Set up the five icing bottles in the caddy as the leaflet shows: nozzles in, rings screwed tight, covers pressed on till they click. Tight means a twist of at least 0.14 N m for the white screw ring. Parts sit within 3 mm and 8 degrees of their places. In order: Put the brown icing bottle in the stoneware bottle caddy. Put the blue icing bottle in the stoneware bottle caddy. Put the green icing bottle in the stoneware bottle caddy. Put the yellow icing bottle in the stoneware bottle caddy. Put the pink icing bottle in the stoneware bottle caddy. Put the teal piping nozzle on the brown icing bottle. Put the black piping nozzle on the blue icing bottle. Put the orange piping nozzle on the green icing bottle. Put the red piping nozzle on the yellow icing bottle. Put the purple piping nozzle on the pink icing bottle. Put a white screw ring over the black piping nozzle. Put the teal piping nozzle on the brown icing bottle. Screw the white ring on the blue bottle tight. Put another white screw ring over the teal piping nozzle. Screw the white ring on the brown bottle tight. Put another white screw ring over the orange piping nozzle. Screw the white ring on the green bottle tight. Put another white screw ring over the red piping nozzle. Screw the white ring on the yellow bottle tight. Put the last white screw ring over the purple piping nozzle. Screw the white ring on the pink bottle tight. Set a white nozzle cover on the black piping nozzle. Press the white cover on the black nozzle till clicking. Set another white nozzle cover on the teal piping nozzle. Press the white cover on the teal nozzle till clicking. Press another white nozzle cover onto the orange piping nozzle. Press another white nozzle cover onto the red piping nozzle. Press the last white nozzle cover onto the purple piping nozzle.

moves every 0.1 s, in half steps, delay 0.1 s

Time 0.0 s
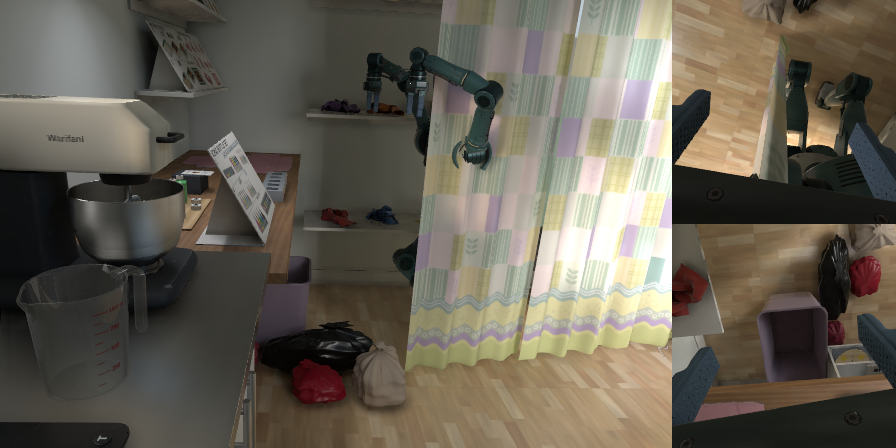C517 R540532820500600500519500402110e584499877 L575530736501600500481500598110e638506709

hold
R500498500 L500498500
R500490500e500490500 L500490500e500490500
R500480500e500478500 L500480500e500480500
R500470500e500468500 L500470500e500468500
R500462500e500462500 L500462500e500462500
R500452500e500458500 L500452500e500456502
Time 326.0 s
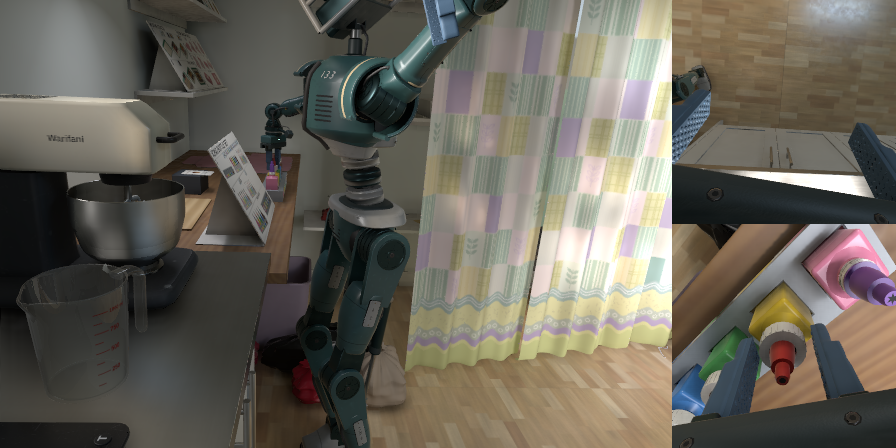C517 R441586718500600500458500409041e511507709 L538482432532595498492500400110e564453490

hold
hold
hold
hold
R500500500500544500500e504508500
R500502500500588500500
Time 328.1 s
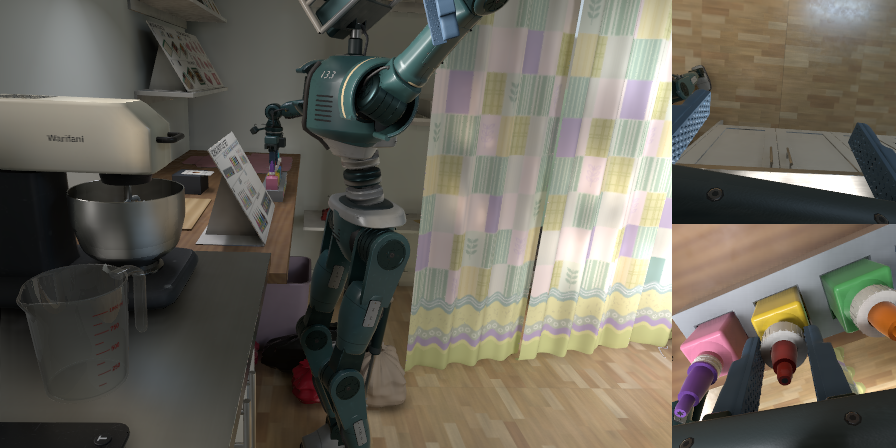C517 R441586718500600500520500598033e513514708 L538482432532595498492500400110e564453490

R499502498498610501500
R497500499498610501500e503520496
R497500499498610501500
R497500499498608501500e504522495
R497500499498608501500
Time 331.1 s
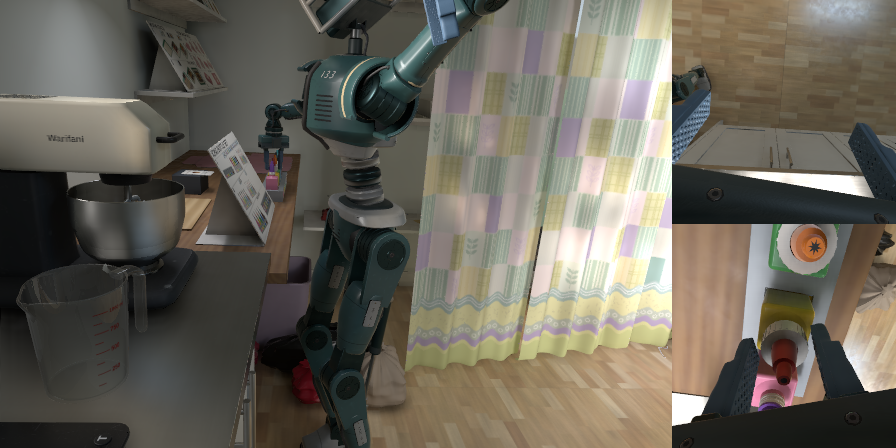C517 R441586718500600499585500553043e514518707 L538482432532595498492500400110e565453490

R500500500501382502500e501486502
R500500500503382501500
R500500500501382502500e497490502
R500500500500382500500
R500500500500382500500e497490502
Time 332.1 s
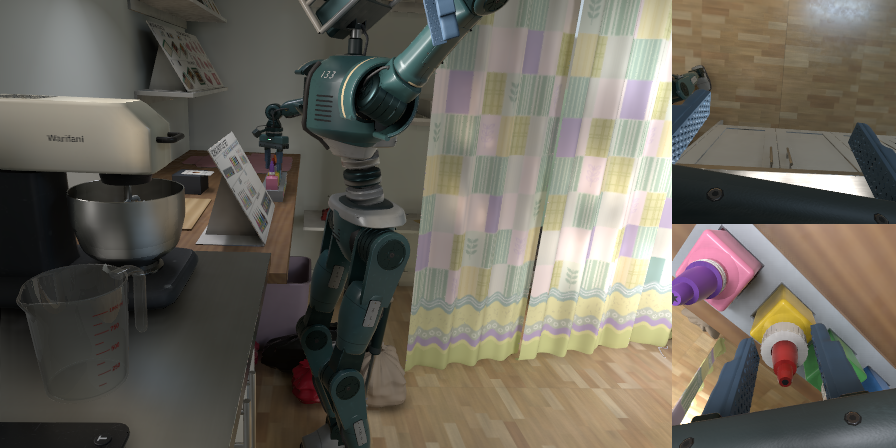C517 R441586718499600500409500542043e513510709 L538482432532595498492500400110e565453490

R502500499500380500500
R500500500502382499500e497490502
R500500500503382501500
R500500500500382500500e500494500
R500500500500386500500
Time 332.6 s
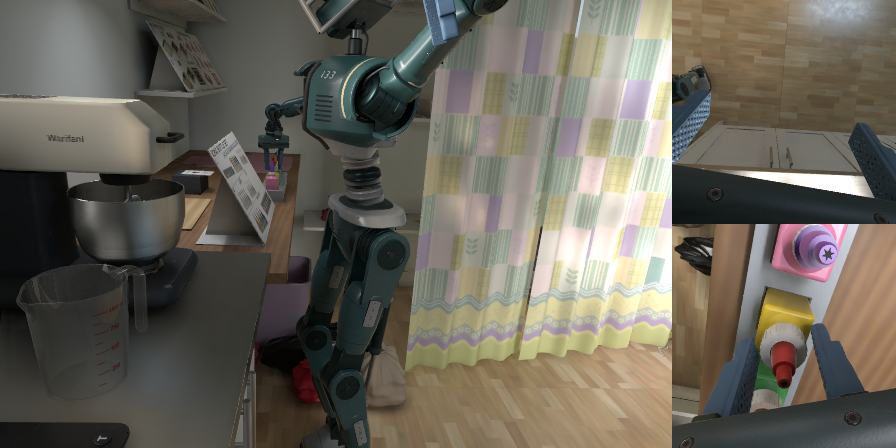C517 R441586718500600500420500440043e512508709 L538482432532595498492500400110e565453490

R500500500500412500500
R500500500500444500480e498498501
R500500500500474500500
hold
hold
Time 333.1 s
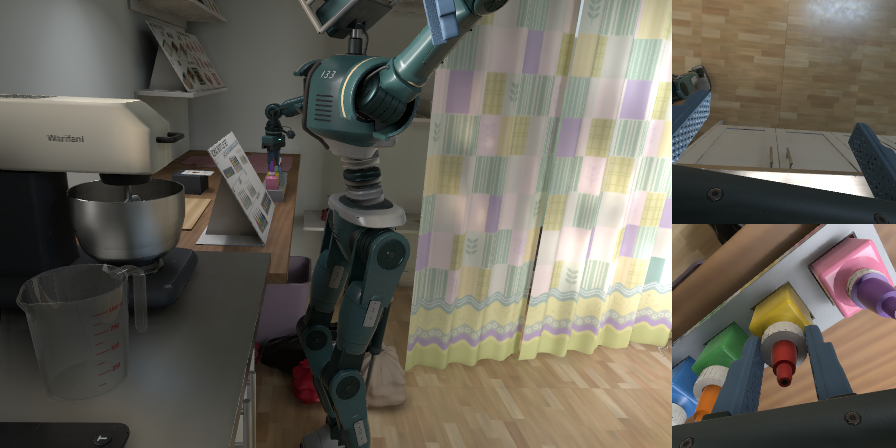C517 R441586718500600500464500407033e511507709 L538482432532595498493500400110e565453490

hold
hold
R500502500500544500500
R500502500500588500500e503506501
R500502500500608500500e503512498
R500502500500610500500
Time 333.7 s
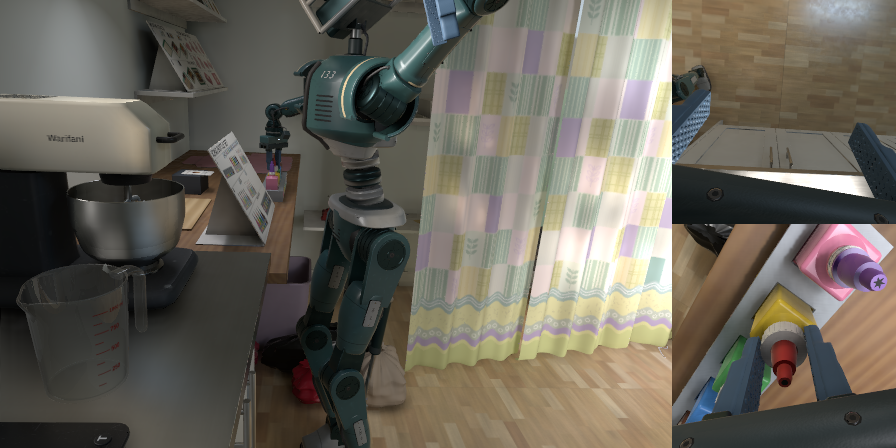C517 R441586718500600500431500428033e512507709 L538482432532595498492500400110e565453490

R500502500499610498500e502510499
R500502500499610498500
R500502500499610498500e502512499
R500502500500608500500
R500502500499610498500e502512499
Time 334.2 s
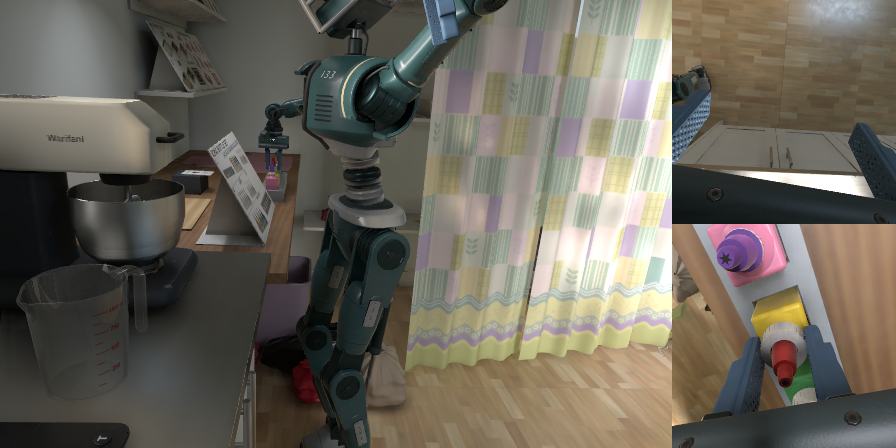C517 R441586718500600500400500509033e512509709 L538482432532595498492500400110e565453490

R500502500497610499500
R500502500497610499500e503514498
R500502500499610498500e503516498
R499502498499610498500
R499502498497610499500e503512498
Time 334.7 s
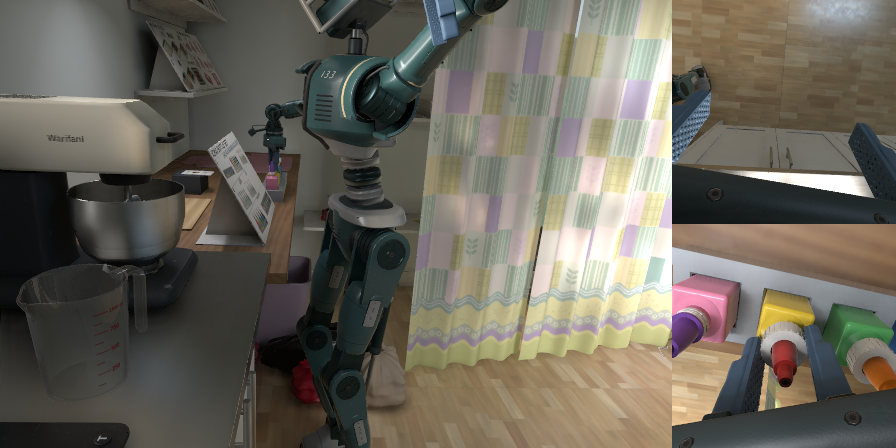C517 R441586718500600501462499593033e513512708 L538482432532595498493500400110e565453490

R499502498498610501500e501518497
R499502498498610501500
R499502498498610501500e501516497
R499502498498610501500e503520496
R499502498497608502500
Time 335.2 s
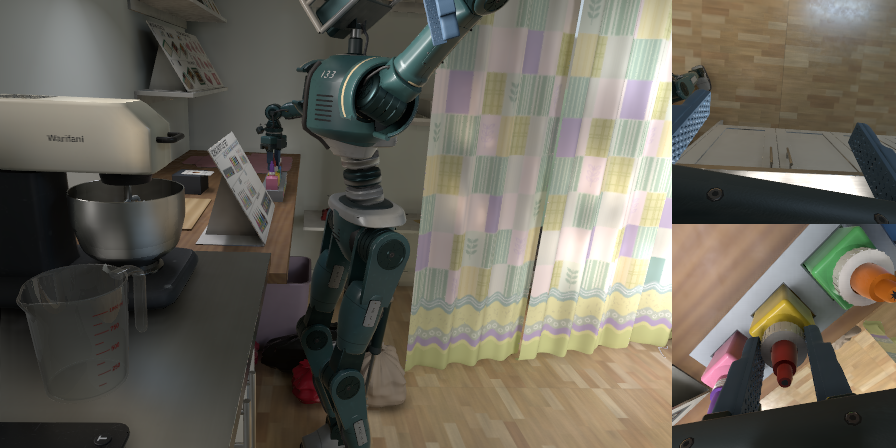C517 R441587718500600501557499582033e514516708 L538482432532595498492500400110e565453490

R499502498497610502500e504520495
R497502499498610501500
R497502499498610501500e502524495
R497502499498610501500
R497502499499608503500e505524493
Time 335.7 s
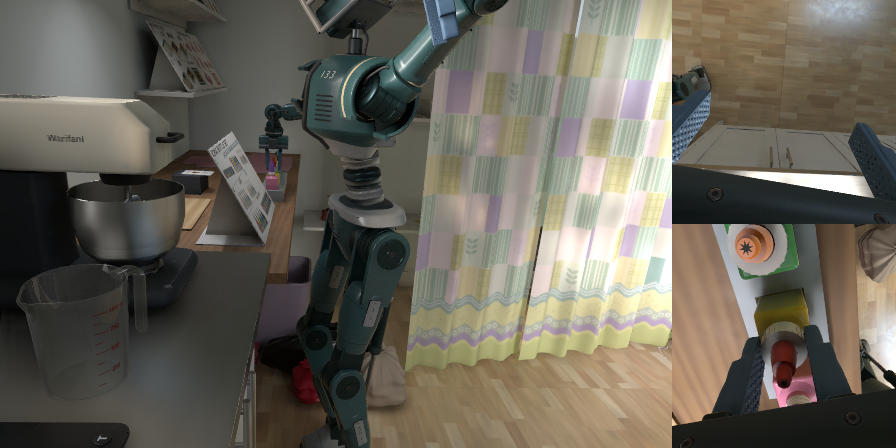C517 R441587718501600500600499497033e514520707 L538482432532595498492500400110e565453490

R497502499499608503500
R498500501499608503500e501526493
R498500501498610501500
R498500501500606500500e501528493
R498500501500584500500
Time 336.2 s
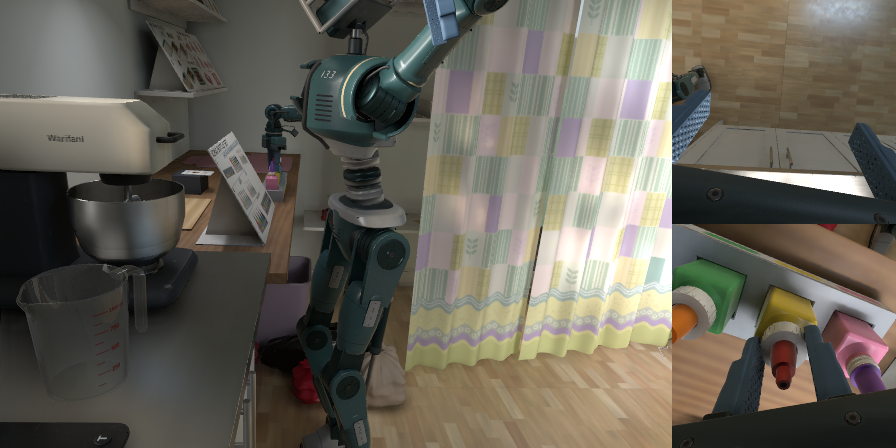C517 R441587718500600500552499415033e515526705 L538482432532595498492500400110e565453490

R498500501501560502500
R498500501501532502500
hold
hold
R498500501500496500510
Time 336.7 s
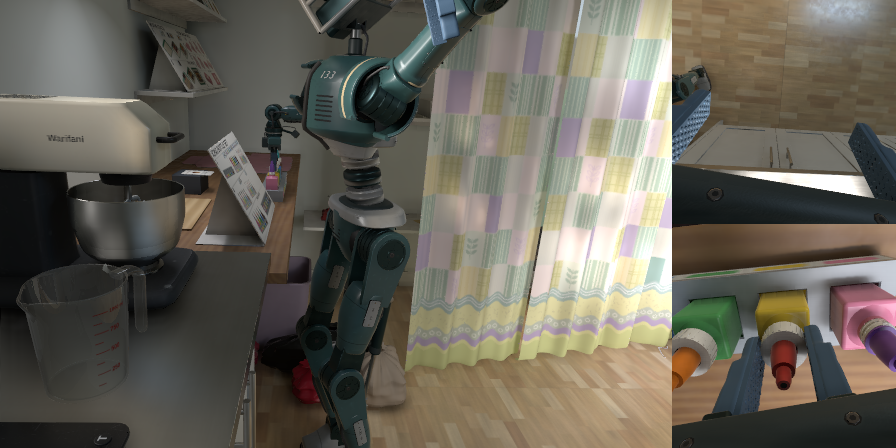C517 R441587718500600500518500402033e515529705 L538482432532595498492500400110e564453490

R498500501500486500500
R499500498501454502500e503492501
R502500499501420502500e503490501
R502500499500400500500
R500500500500392500500e495478507
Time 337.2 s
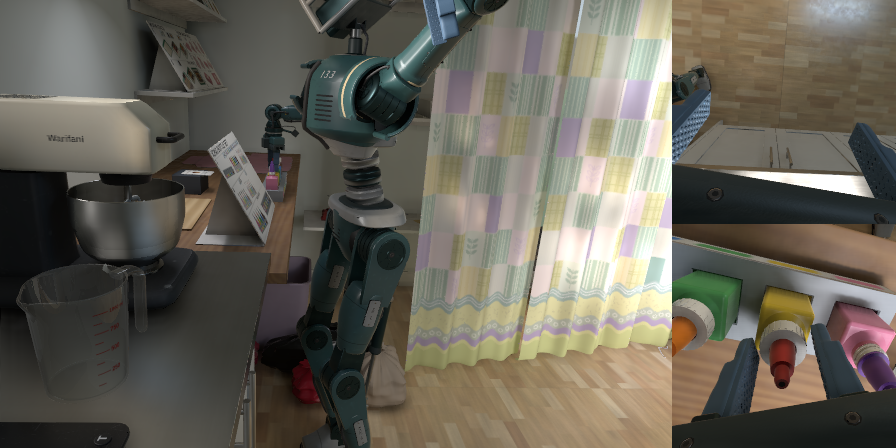C517 R441587718500600500556500417043e515527705 L538482432532595498492500400110e565453490

R500500500500392500500
R500500500500390500500e498480505
R500500500500390500500
R500500500501390502500e497484504
R500500500501390502500
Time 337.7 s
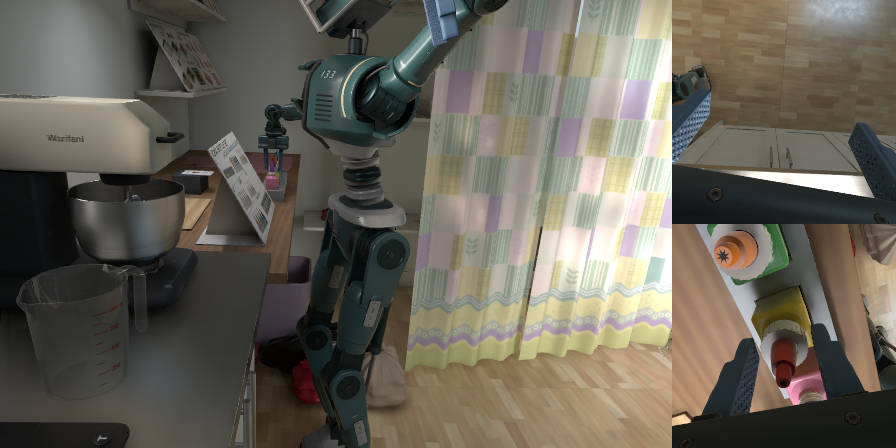C517 R441587718500600500600500501043e514521707 L538482432532595498493500400110e565453490

R500500500501394502500e499486503
R500500500502418499500
R500500500500448500480
R500500500500474500500
hold
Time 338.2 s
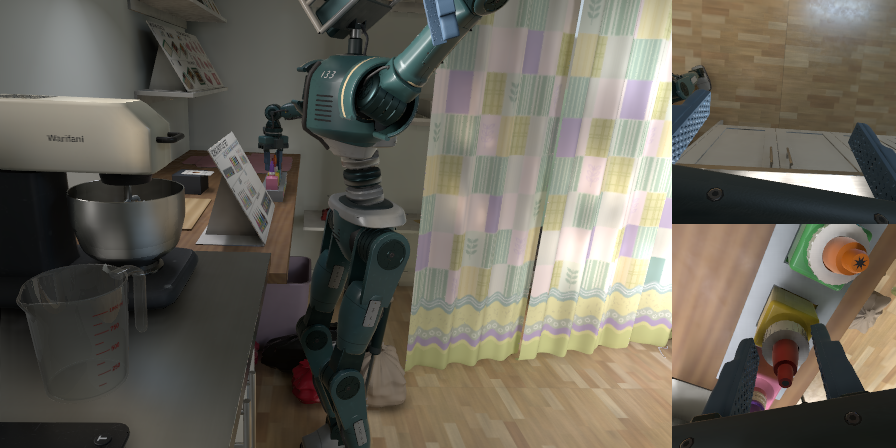C517 R441587718500600500574500567039e514517708 L538482432532595498492500400110e565453490

hold
hold
hold
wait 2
R500500500500546500500e501514497
R500502500500590500500
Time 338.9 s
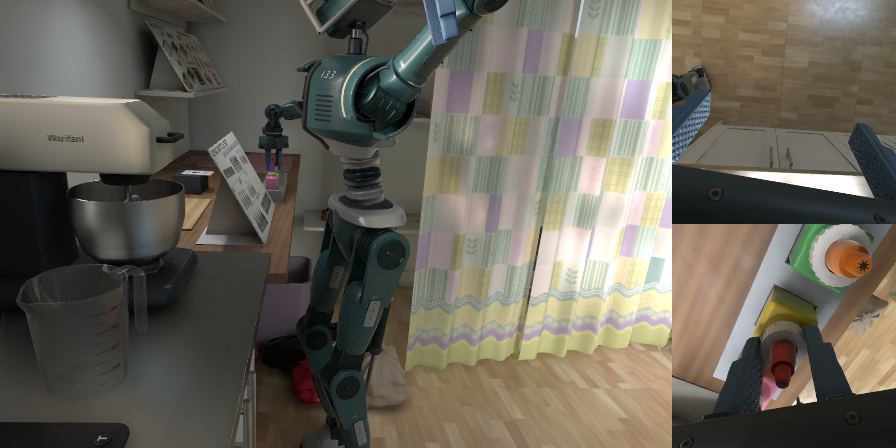C517 R441587718500600500575500566033e514517708 L538482432532595498492500400110e565453490

R500502500500610500500e504520495
R500502500500608500500
R500502500498594501500e502520495
R500500500498576501500
R500500500500558500500
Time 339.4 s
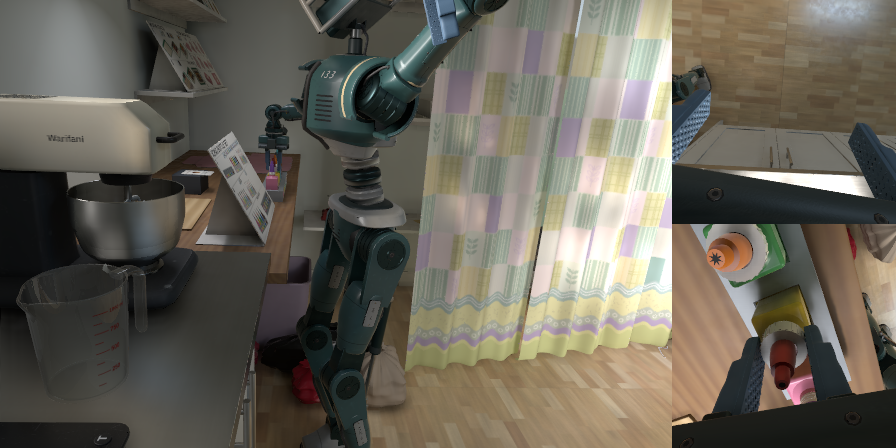C517 R441587718500600500598500481033e515521706 L538482432532595498492500400110e565453490

R497500499500546500500e499512498
R497500499500540500500
R500500500498538501500
R500500500498538501500
R498500501498538501500e503512496
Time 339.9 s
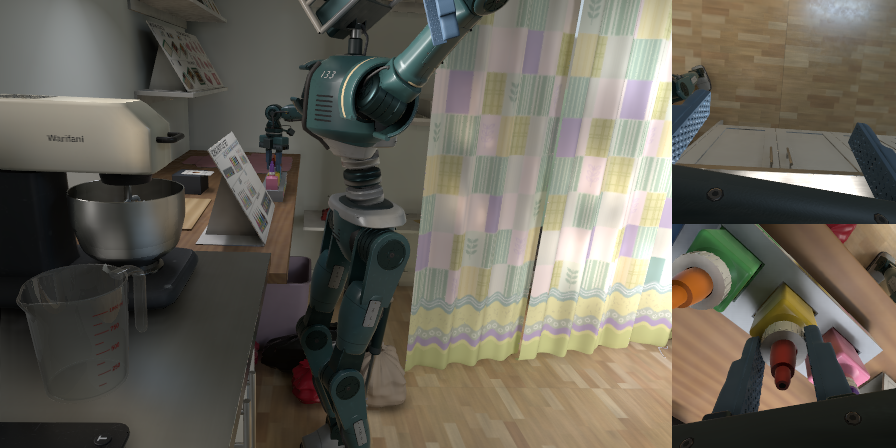C517 R441587718500600500583500444033e515524706 L538482432532595498492500400110e565453490

R497500499500538500500
R499500498500538500500
R499500498500538500500
R498500501498536501500e498514497
R498500501498528501500
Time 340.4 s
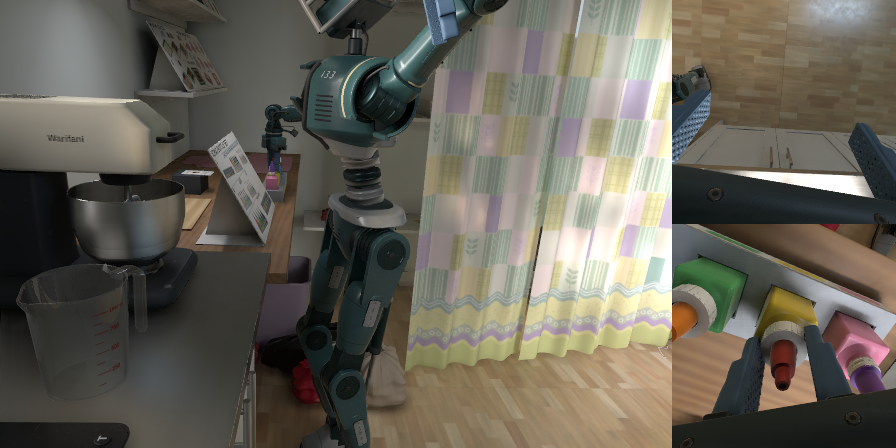C517 R441587718500600501559500419033e515525705 L538482432532595498492500400110e565453490

R500500500498520501500
R500500500500496500500
hold
hold
hold
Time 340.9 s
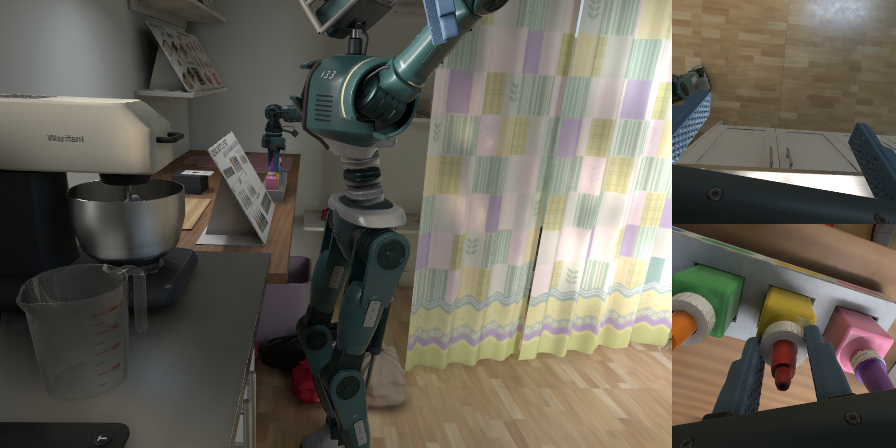C517 R441587718500600500554500416033e515526705 L538482432532595498492500400110e565453490

hold
R500500500500500500510
hold
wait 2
R500498500
R496486497500498500500
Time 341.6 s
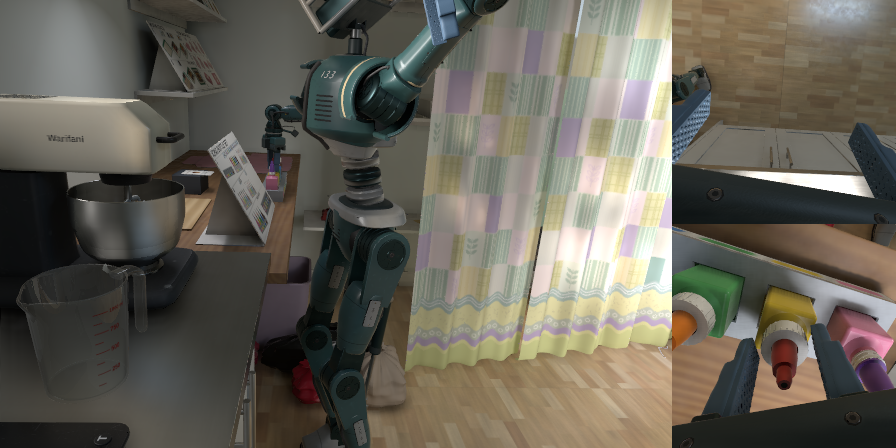C517 R441587718500600500554500416043e515526705 L538482432532595498492500400110e565453490

R487474493500492500500
R463474479501478497500e465494515
R438484463501464497500e439494522
R420496451503452496500e421490526
R413506446503446498500e406484525
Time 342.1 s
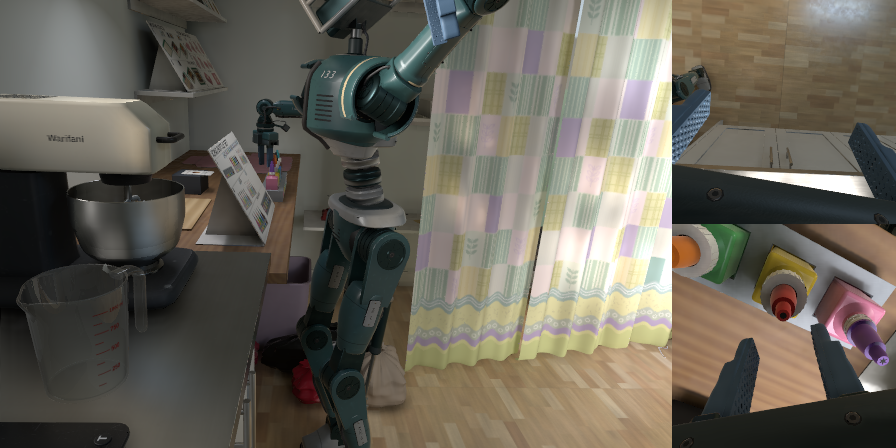C517 R432582713501600501569500428043e508525708 L538482432532595498493500400110e565453490

R411510442502446499500e403482519
R410512440502446499500e398476513
R410512440504444500500e395474505
R411514439504444500505
R413514438503444501500
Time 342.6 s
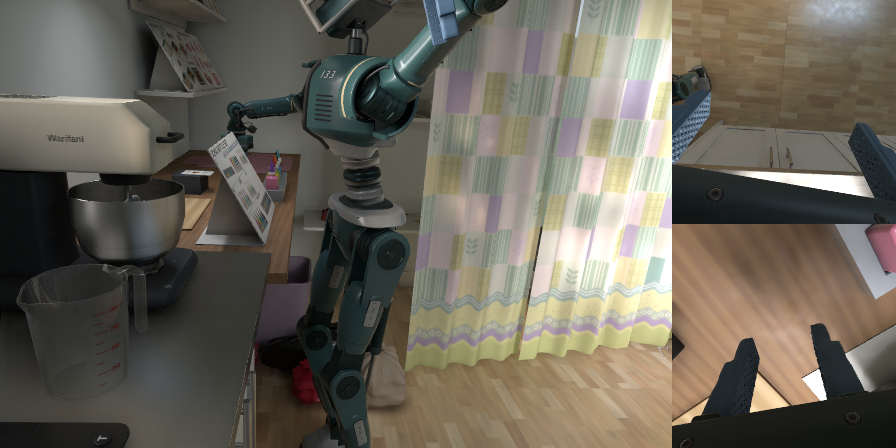C517 R408585698502600505596500471043e482519713 L538482432533595498492500400110e565453490

R415516437503446501500
R415518437503446501500
R417520437503446501500
R417520434503446501500e399476451 Le500502500
R416518432504444503500
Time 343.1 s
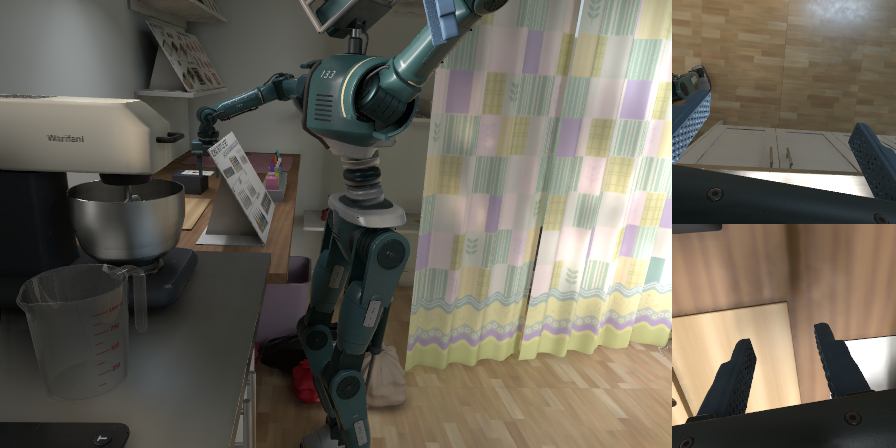C517 R385590681499600508598500521048e452508706 L538482432532595498492500400110e565452490

R418520431504444503500
R415518430502446503500
R418520431502446503500
R420520430502446503500
R421520427503446505500
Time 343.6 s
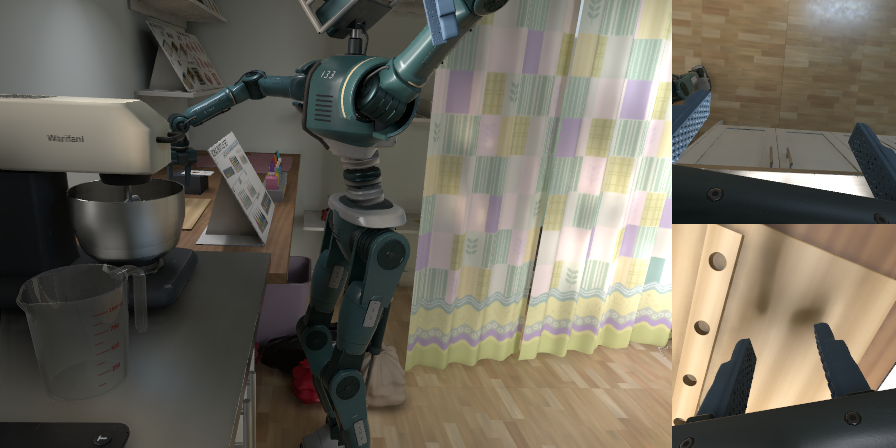C517 R363595663493599508576500565048e429507690 L538482432532595498492500400110e565453490

R422520426503446505500
R422520426502446503500e449526412
R427520431502450503500e457528410
R438518438500456504500
R452514451500464504500
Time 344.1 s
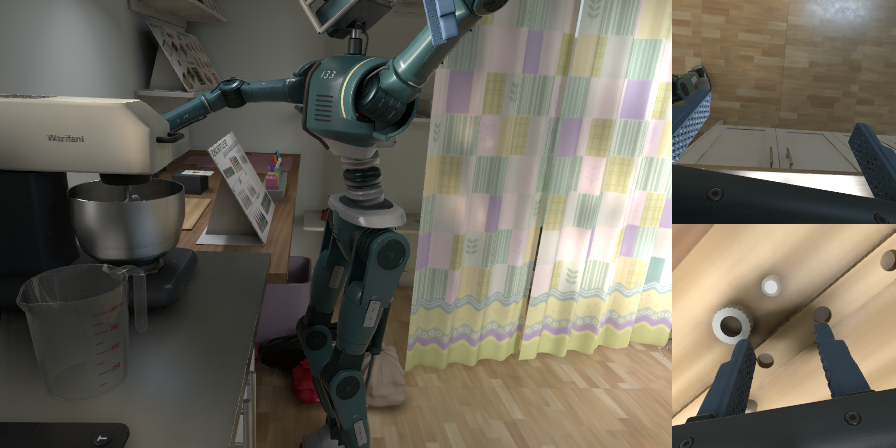C517 R343601644487599505537500593048e414513667 L538482432533595498492500400110e565453490

R465510467502476503500
R477504479501484502500
R488502491
hold
hold
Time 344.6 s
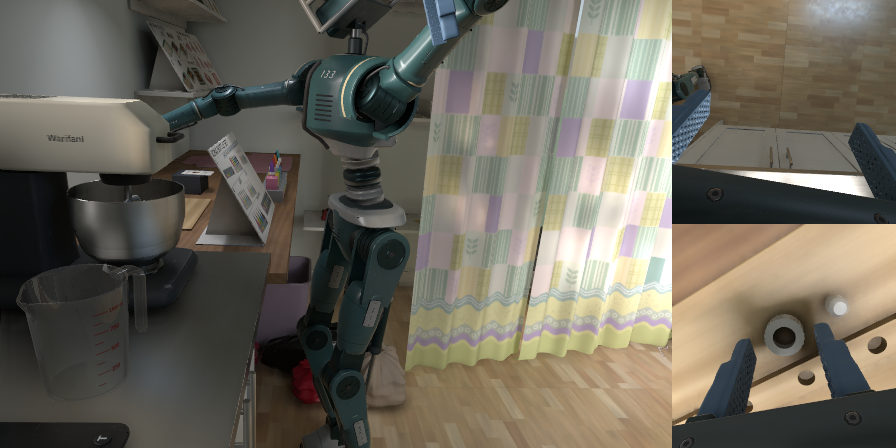C517 R336603637485599503521500598048e411519655 L538482432532595498492500400110e565453490

hold
R502514499
R502530499
R503534498
R503526501
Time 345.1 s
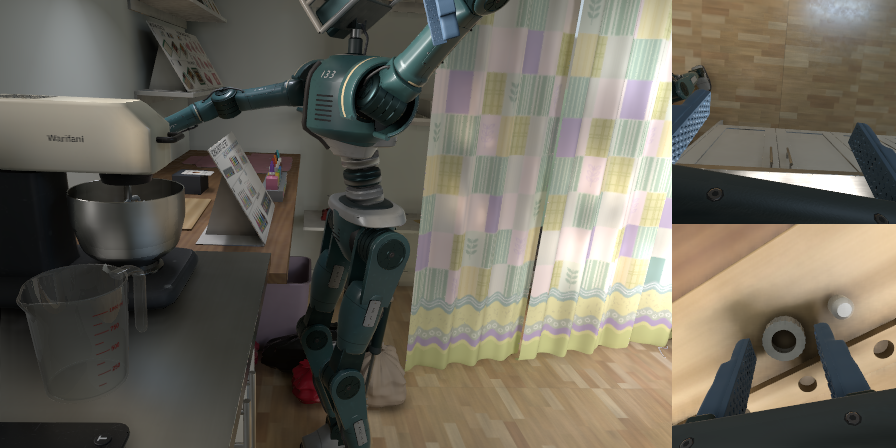C517 R337605637485599503521500598048e411521654 L538482432532595498492500400110e565453490

R500514500
hold
hold
R500498500499500503475
hold
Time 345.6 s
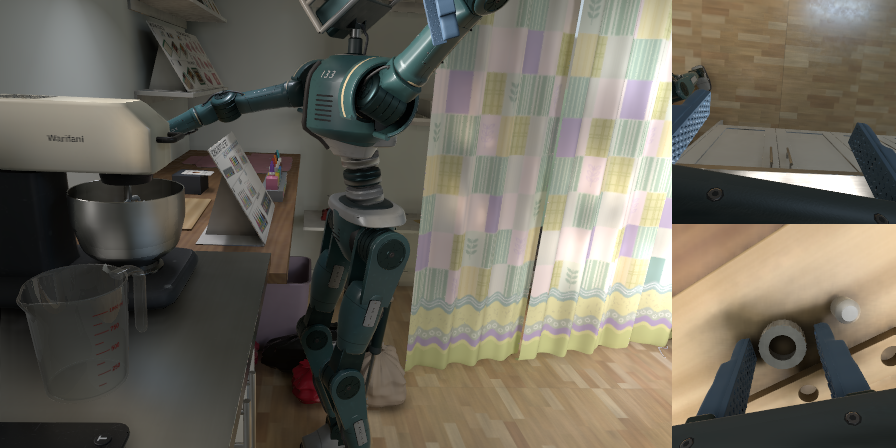C517 R337609637485599503521500598048e411524652 L538482432532595498492500400110e565453490

R500500500500500500500
hold
hold
hold
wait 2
R501484502
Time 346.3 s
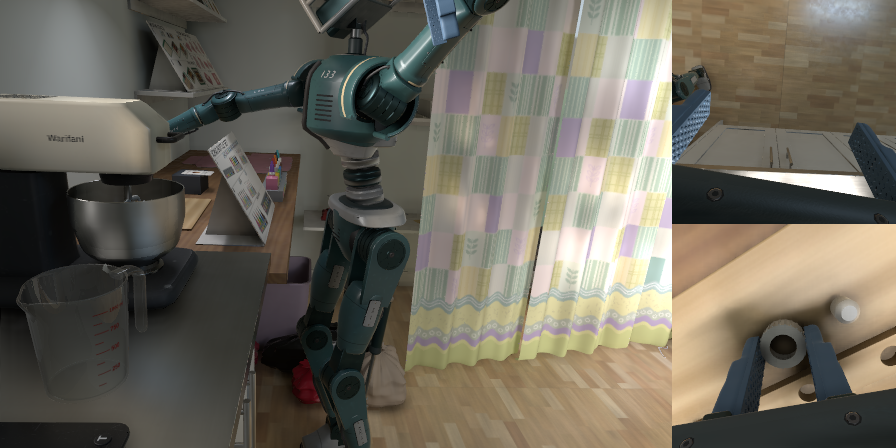C517 R337609637484599503521500598033e411523653 L538482432532595498492500400110e565453490

R505466509
R514452529
R527448553
R540450572
R548456578
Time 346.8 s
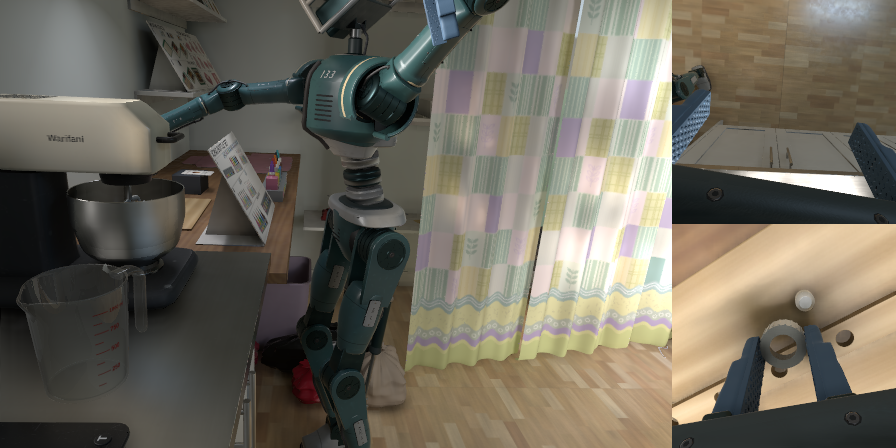C517 R340600643484599503521500598033e413515663 L538482432532595498493500400110e565453489

R554462580
R556462581
R559464577
R563468577
R567470575
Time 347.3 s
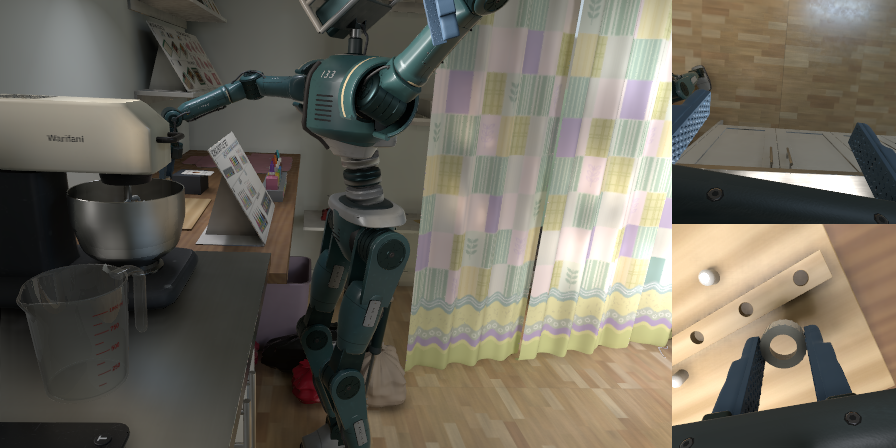C517 R355589665484599503521500598033e427507688 L538482432532595498493500400110e565453489

R571470570
R575470566
R578472562
R580472558
R586474555e602526539
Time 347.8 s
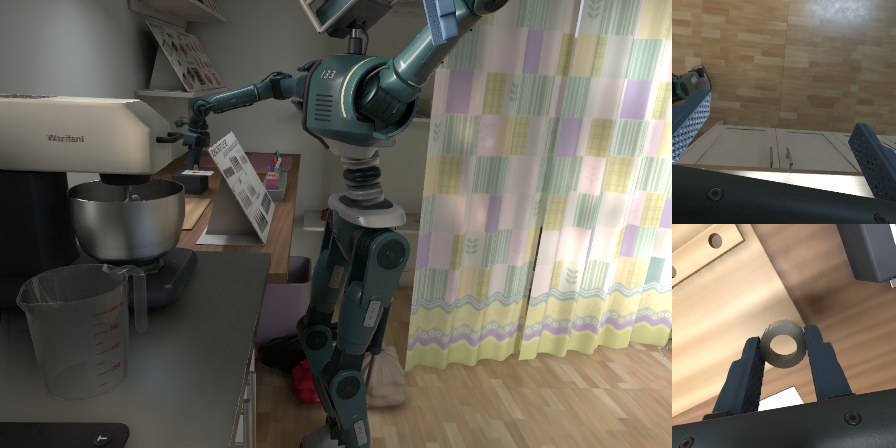C517 R375581683484599503521500598033e450508705 L538482432532595498493500400110e565453489

R587476550500500500500
R589478544
R593478540e605528515
R597480535e607528507
R596482529e605524499
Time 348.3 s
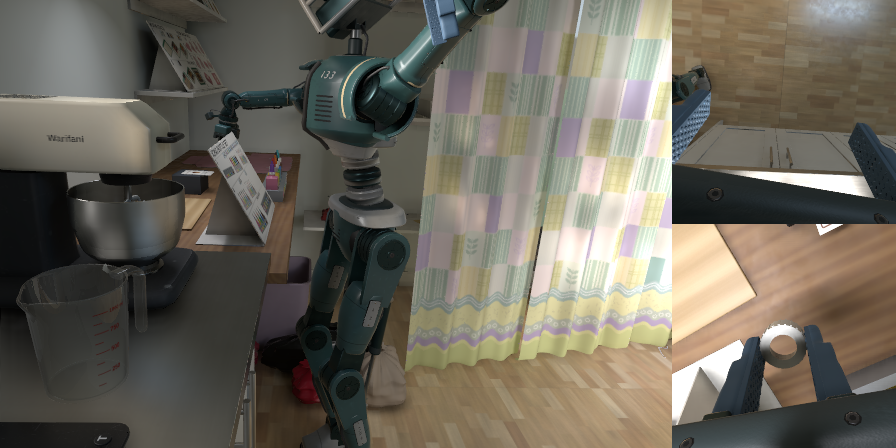C517 R400575695484599503521500598033e478515713 L538482432532595498492500400110e564453490

R599484525e608516493
R600486520e606514485
R600488515e604510477
R598492512e600506470
R593496508e599502463
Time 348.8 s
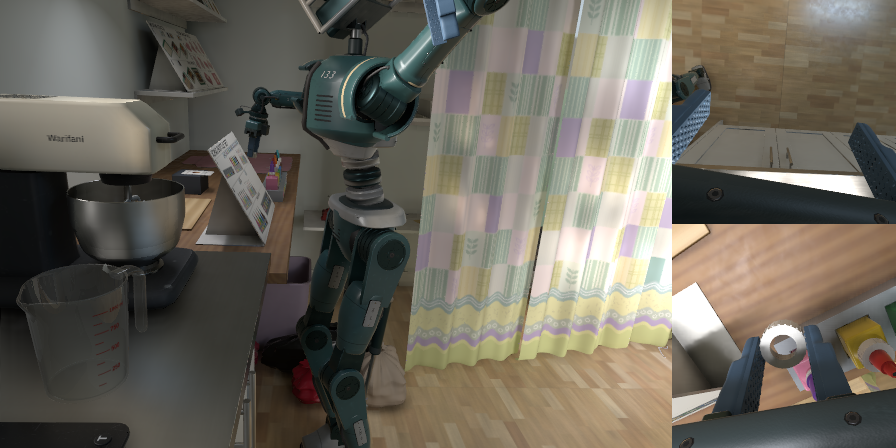C517 R426571700484599503521500598033e506520710 L538482432532595498492500400110e565453490

R580500504e583502463
R564506501e567492468
R541512500e543460483
R522514499e523430496
R509510500e504444503
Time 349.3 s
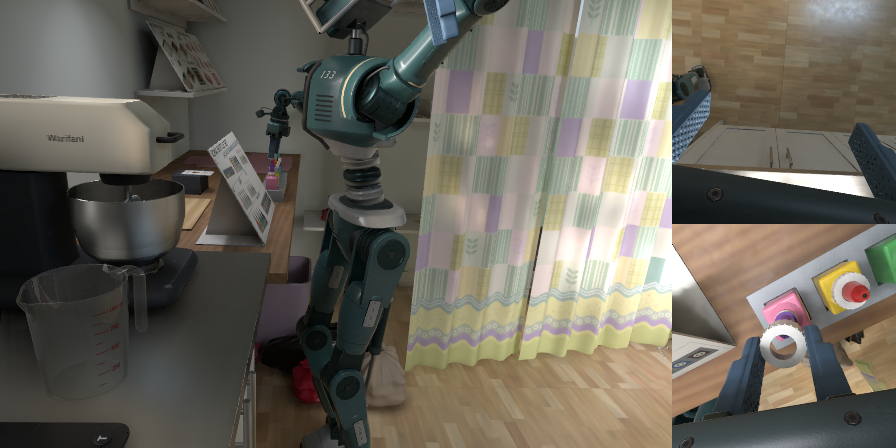C517 R443572701484599503521500598033e526517701 L538482432532595498492500400110e565453490

hold
hold
hold
R497508502
R492518502
R491526500e487488510
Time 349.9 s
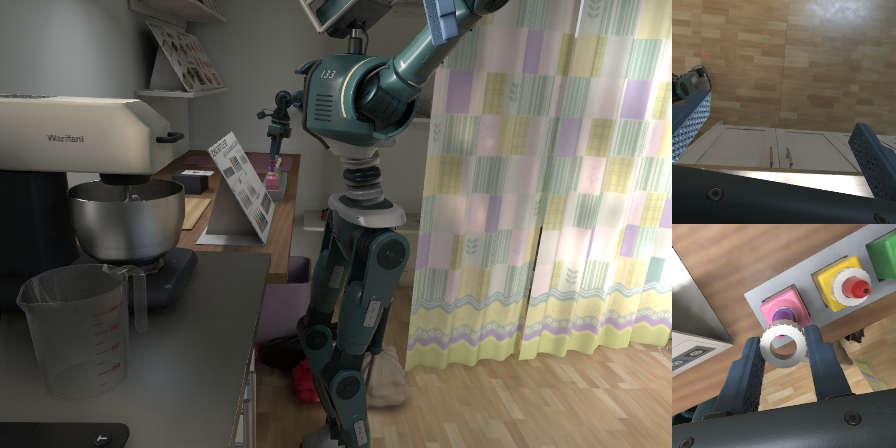C517 R443573701484599503521500598033e526510702 L538482432532595498492500400110e565453489

R496530500e487474510
R500530500e486470508
R500530500e484468509
R502528499e483478507
R502524499e485480506
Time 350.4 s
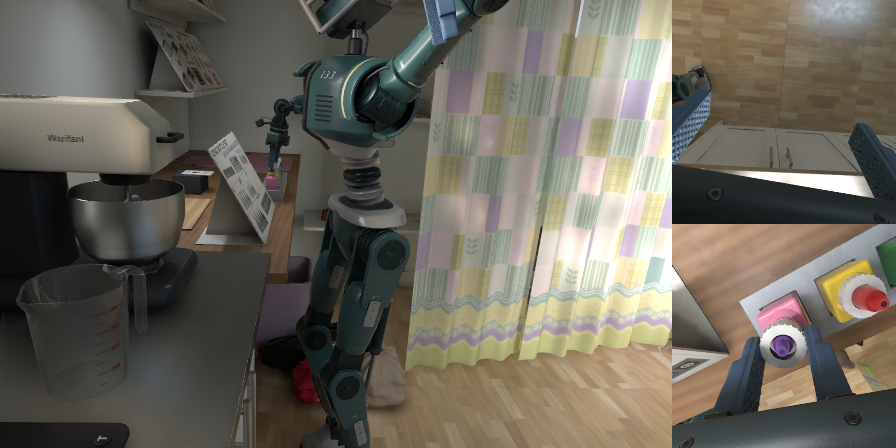C517 R442581701484599503521500598033e522504704 L538482432532595498493500400110e565453490

R500518500e487488505
R500514500e487486505
R500506500
hold
hold
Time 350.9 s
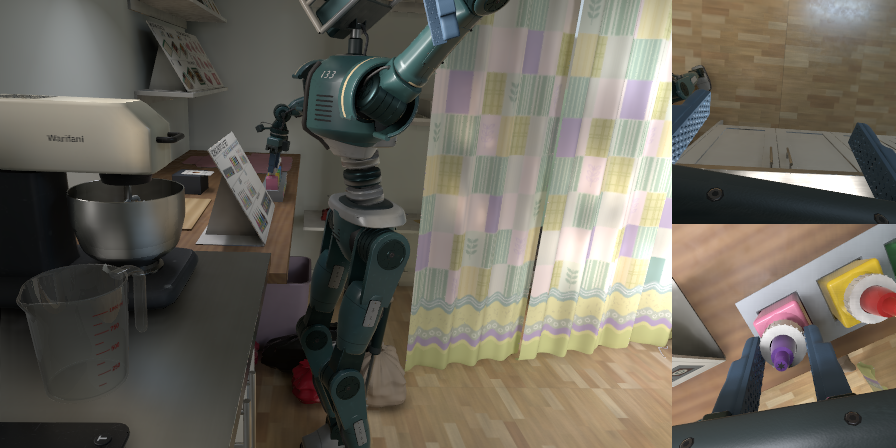C517 R442585701484599504521500598033e519500706 L538482432532595498492500400110e565453490

R500502500500496500510
R498502501499486498500
R498502501499454498500
R498500501501420497500e489490504
R500498500503400496500
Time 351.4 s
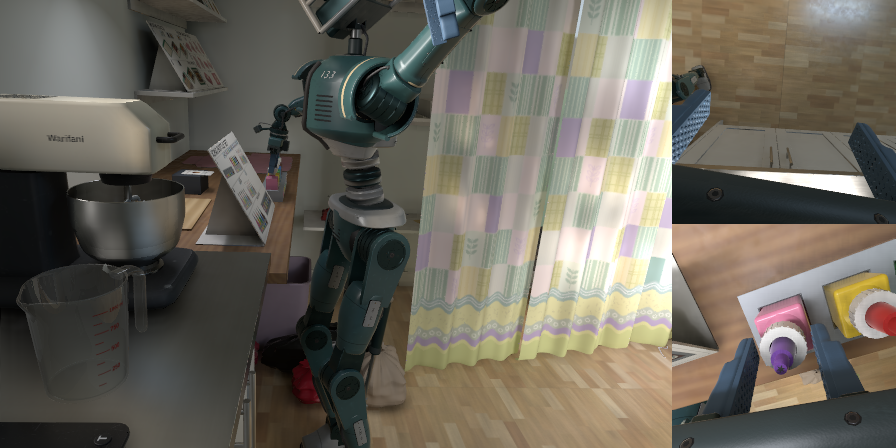C517 R442585701485599500499500600043e518499706 L538482432532595498492500400110e565453490

R500500500503394496500e483496507
R500500500503392496500
R500500500503392498500e477500508
R500500500503392498500
R500500500503390498500e475500509
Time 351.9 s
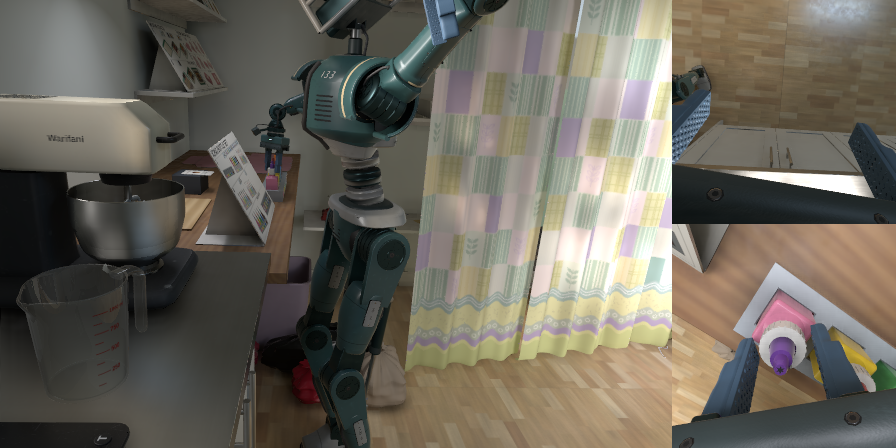C517 R442585701494599491417500556043e513497708 L538482432532595498492500400110e565453490

R500500500504390500500
R500500500505390502500e482500505
R502502499505390502500
R500500500506390503500e490498503
R500500500505392504500
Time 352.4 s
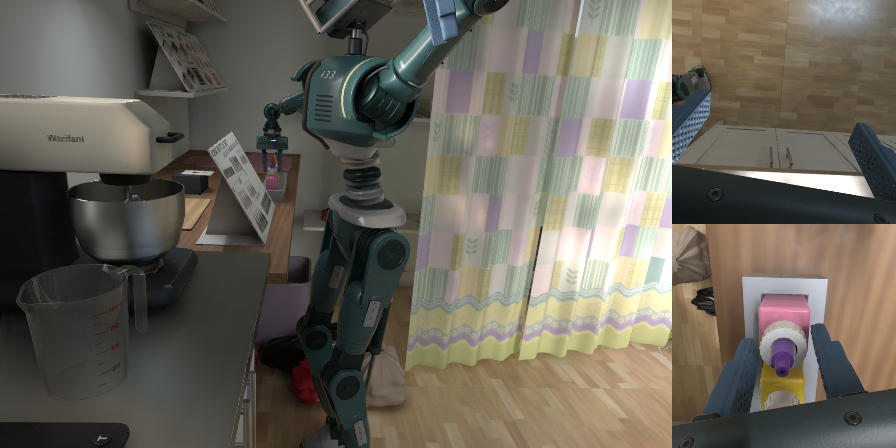C517 R442585701502600494408500461043e508497710 L538482432532595498492500400110e565453489

R500500500505392504500e491496500
R500502500503392505500
R500500500503394505500e499496498
R500500500503420505500
R500500500500448504480
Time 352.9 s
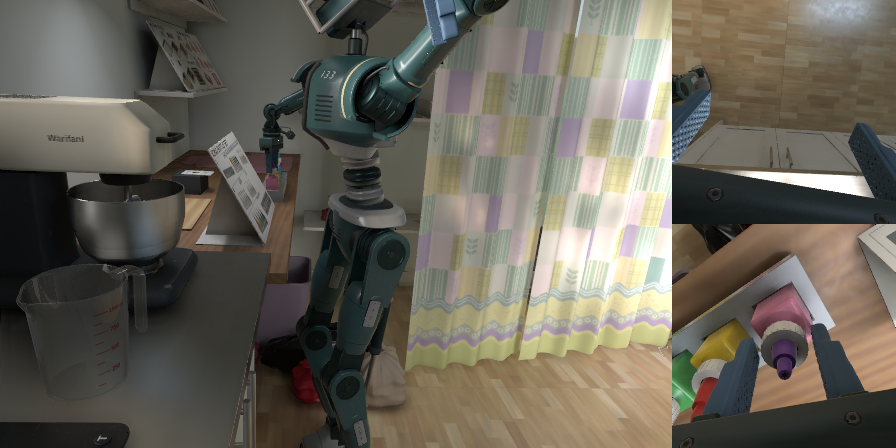C517 R442585701501600499479500402043e507495710 L538482432532595498492500400110e565453490

R500500500499474503500
R500500500
hold
hold
hold
R500500500500546500500e504508500
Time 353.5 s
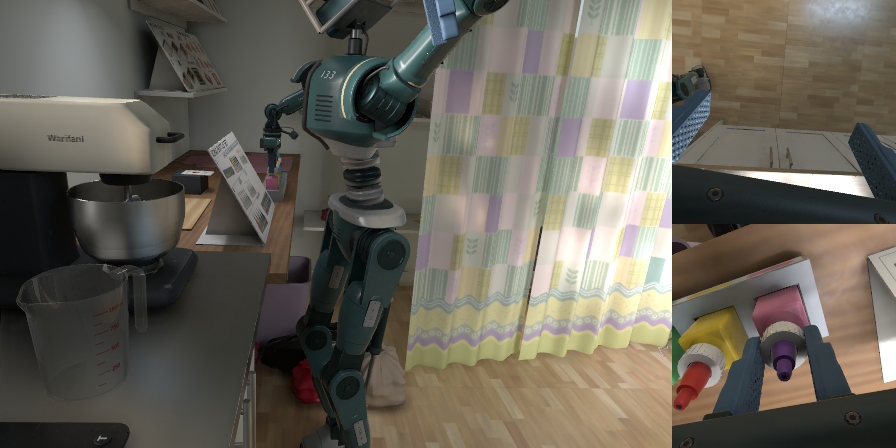C517 R442585701500600500496500400032e507494709 L538482432532595498492500400110e565453490

R500500500500590500500
R500500500500610500500e504510500
R500500500499610498500
R500500500499610498500e504512500
R500500500499610498500
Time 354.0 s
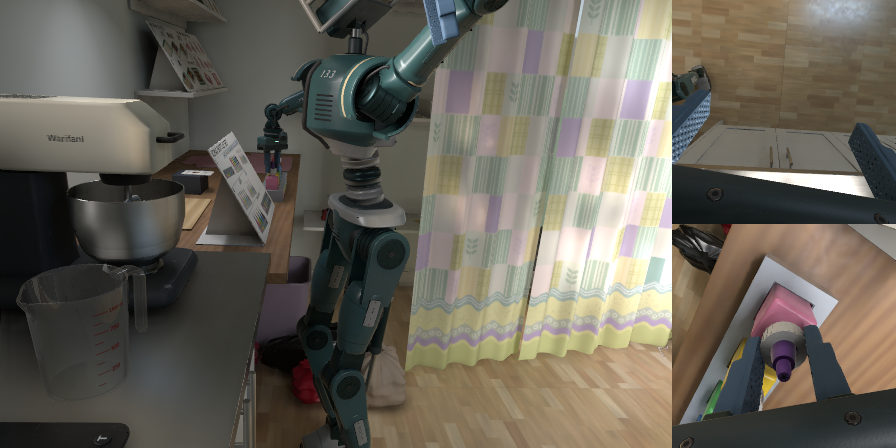C517 R442585701500600500425500434032e508496709 L538482432532595498492500400110e565452489

R500500500500612500500e506512499
R500502500500612500500
R500502500499612498500e503512501
R500500500499610498500
R500500500499612498500e504514500
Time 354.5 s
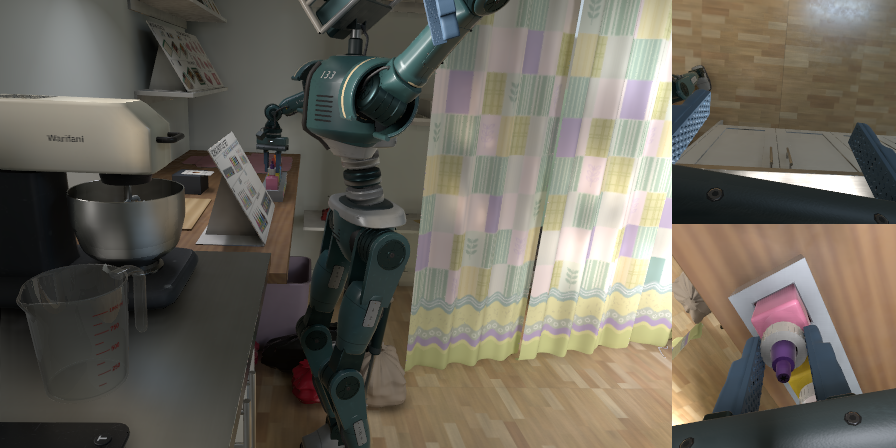C517 R442585701500600500404500528032e509498709 L538482432532595498493500400110e565453489

R500500500500612500500
R500502500500610500500e504512500
R500502500500610500500e504512500
R500500500497610499500e506514499
R500500500497612499500e508518498
